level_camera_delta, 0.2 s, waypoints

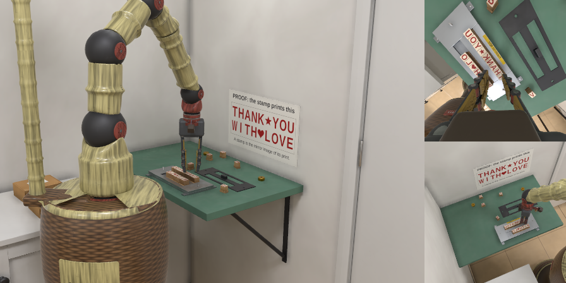R -74 647 1914, -1 100 0, 100 1 5, 34. Camera 723, 0 28 96, 100 -1 0

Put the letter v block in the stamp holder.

R550501470499538499500
